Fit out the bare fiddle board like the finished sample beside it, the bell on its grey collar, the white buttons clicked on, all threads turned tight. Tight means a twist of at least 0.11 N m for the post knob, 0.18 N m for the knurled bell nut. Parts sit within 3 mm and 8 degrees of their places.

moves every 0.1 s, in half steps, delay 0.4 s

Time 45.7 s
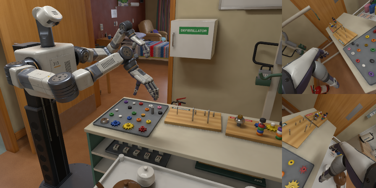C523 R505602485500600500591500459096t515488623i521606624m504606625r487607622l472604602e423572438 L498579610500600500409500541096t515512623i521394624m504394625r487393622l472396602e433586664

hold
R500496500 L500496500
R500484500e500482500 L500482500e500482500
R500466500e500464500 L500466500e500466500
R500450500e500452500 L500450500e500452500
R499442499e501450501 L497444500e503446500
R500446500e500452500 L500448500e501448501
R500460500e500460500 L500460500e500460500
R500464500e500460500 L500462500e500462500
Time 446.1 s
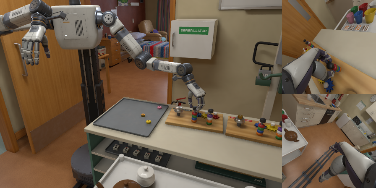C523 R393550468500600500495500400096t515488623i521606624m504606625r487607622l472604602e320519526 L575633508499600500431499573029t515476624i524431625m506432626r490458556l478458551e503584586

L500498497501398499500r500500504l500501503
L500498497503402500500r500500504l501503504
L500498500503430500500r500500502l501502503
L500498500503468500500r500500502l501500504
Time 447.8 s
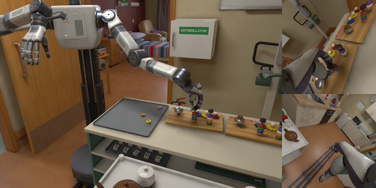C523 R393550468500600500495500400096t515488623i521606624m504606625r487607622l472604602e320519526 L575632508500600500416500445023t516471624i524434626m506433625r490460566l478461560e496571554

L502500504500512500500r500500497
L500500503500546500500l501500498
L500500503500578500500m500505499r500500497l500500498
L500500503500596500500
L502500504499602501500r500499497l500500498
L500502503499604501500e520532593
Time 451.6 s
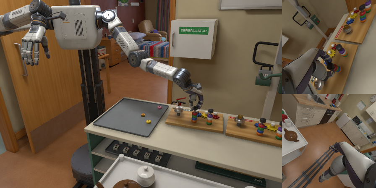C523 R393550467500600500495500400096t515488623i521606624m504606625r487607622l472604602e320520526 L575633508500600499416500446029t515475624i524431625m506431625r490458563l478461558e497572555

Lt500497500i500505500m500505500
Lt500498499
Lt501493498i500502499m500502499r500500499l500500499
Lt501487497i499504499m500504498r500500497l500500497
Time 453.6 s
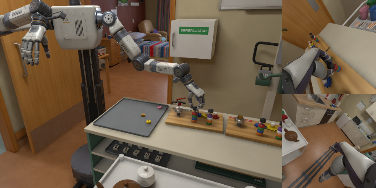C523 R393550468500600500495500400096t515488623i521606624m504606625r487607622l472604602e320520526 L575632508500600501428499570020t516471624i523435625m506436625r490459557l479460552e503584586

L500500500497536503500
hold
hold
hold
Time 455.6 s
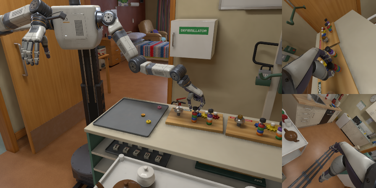C523 R393550468500600500495500400096t515488623i521606624m504606625r487607622l472604602e320520526 L575633508499600499400500509029t515476625i524432625m506431625r490459562l478460556e494585573

L499500501501492501500r500501501
Lr500501501
Ll500501501
Lt500494500i500505500m500505500
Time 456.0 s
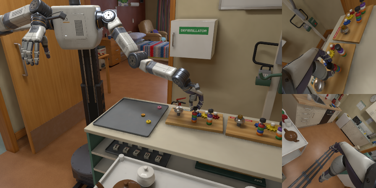C523 R393550467500600500495500400096t515488623i521606624m504606625r487607622l472604602e320520526 L575632507500600499414500449029t515476625i524431625m507431625r490459565l478460558e496572555

hold
Lt500494500i500505500m500505500
Lt500498499i500501500m500501499
Lt500493498i499503499m500503498r500500499l501500499
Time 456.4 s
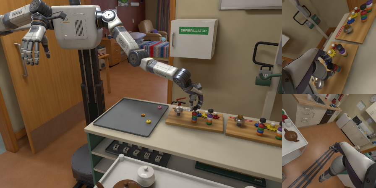C523 R393550468500600500495500400096t515488623i521606624m504606625r487607622l472604602e320520526 L575632508500600500416500445029t515476625i524431625m507431625r490460566l479460559e497571554

Lt501488496i499505498m500505497r500500497l501500497
Lt501487496i499506498m499506498
L499500501i499506498m499507498r500500497l501500497
L500500503500512500500r500500497l501500497
L500500503500544500500i499507498r500500497
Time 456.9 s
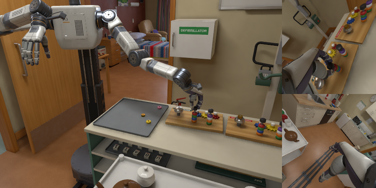C523 R393550468500600500495500400096t515488623i521606624m504606625r487607622l472604602e320520526 L575632508500600500416500445021t515471624i524435625m507435625r490460566l479461559e497571554

L500500503500574500500t501488497m500506498r500500497l500500498
L500500503500592500500r500500497l500500498
L500500503499600501500
L500500503497604500500
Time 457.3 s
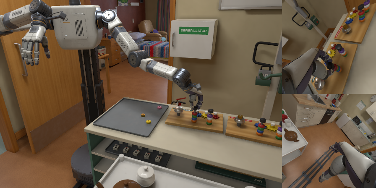C523 R393550467500600500495500400096t515488623i521606624m504606625r487607622l472604602e320520526 L575633508500600500413500451020t516470624i524435625m506436625r490460562l479461555e496572555

L500500503497604500500t499488497r500499498l500499499
L500500503499604499500
L501500501500604500500
L501500501499602501500r499499499l500499499
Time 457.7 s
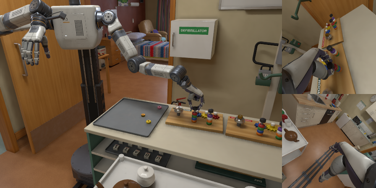C523 R393550468500600500495500400096t515488623i521606624m504606625r487607622l472604602e320520526 L575633508499600501401499513020t516470624i524435625m506436625r491460559l479461553e494584570

L501500501499600501500
L501500501499598501500
L501500501499594501500r500498499l500499499
L501498501497572503500
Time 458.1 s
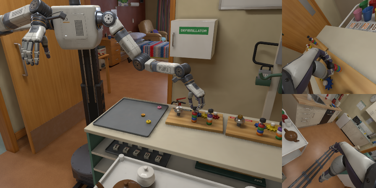C523 R393550468500600500495500400096t515488623i521606624m504606625r487607622l472604602e320520526 L575633508500600501435499576020t516470624i524435625m506436625r491460557l479460552e502585585

L501498501497536503500
L500498500499510501500
hold
hold
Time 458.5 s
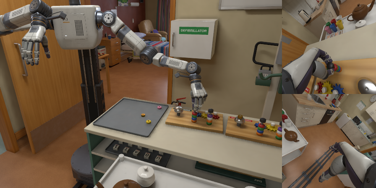C523 R393550468500600500495500400096t515488623i521606624m504606625r487607622l472604602e320520526 L575633508501600500496500600020t516470624i524435625m506436625r490458556l478459551e513573583

L500498500500494500500t499492498i499505499m500504499
L500498500500484500500t500498500i500501500m500501500
L500500500503454500500t500501500i500499500m500499500
L499500501503424500500t500503500i500496500m500497500e462560550
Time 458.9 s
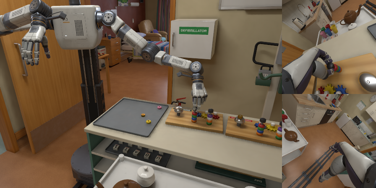C523 R393550468500600500495500400096t515488623i521606624m504606625r487607622l472604602e320520526 L575633508500600499505501600020t516470624i524435625m506436625r490457556l478458551e516568579

L497502500500406500500t501503500m500496500
L497500500499402499500
L499500499500400500500i500501500e444544487
L500500497500398500500t500501500i500501500r500500501l500500501
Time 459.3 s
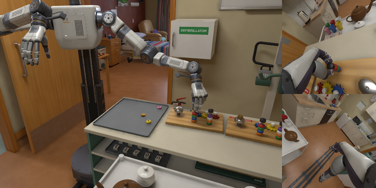C523 R393550467500600500495500400096t515488623i521606624m504606625r487607622l472604602e320520526 L575633508500600501484499599023t515472625i524434625m506435625r490457556l478458551e514572583

L500502497500398500500r500500503l500501504
L500500497501396499500t499501500i500499500r500501504l500501503
L500500497503396500500r500502507l501502505
L500500497503398500500l500501503
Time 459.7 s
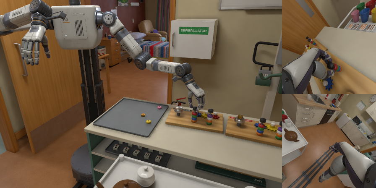C523 R393550468500600500495500400096t515488623i521606624m504606625r487607622l472604602e320520526 L575632508499600500425500566028t516474625i524432625m506431626r490457556l478458551e504583587

L500502497503400500500r500500503l500500503
L499500499503402500500r500500502l500500502
L499498499503428500500r500500502
Ll501500501
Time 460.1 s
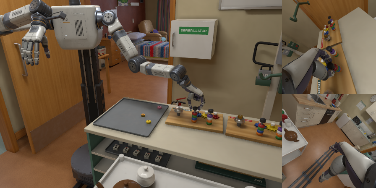C523 R393550468500600500495500400096t515488623i521606624m504606625r487607622l472604602e320520526 L575632508500600499400500501029t515475625i524431625m506431626r490459562l478460555e495585573

L499500501501492501500l501500501
hold
hold
Lt500494500i500505500m501505500r500501501l500501501
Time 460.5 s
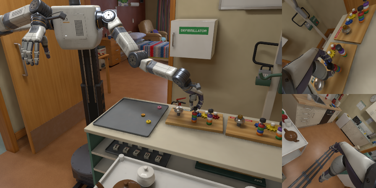C523 R393550467500600500495500400096t515488623i521606624m504606625r487607622l472604602e320520526 L575633507500600500416500446029t515475625i524431625m506431626r490459565l478460558e496573555

L499502499
Lt500494500i500505500m500506500
Lt500499499m500502499
Lt500494498i499502499m500504498r500500499
